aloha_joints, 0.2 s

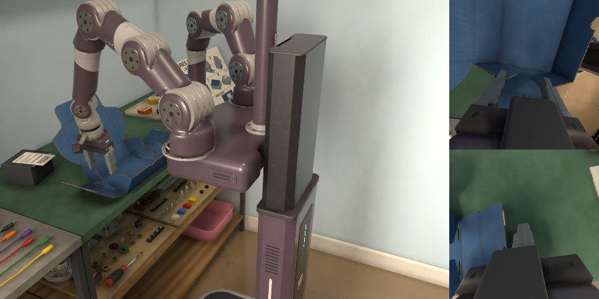R joints 23 27 64 86 -25 -37 2, 452 -298 40, 62 0 -78, 0 -100 -1, 0. L joints -8 47 6 110 -145 -18 66, 438 98 90, 2 -18 -98, -100 -3 -1, 69. Torso joints 758. Base. Camera -429 987 731, 39 -81 -44, -90 -44 0
[-0.134, 0.822, 0.099, 1.921, -2.528, -0.313, 1.145, 0.73, 0.409, 0.474, 1.122, 1.509, -0.435, -0.642, 0.035, 0.00, 0.758, 0.000, 0.000, 0.000]

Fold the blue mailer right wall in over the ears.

[-0.143, 0.838, 0.114, 1.908, -2.488, -0.294, 1.112, 0.65, 0.409, 0.473, 1.120, 1.510, -0.436, -0.640, 0.036, 0.00, 0.758, 0.000, 0.000, 0.000]
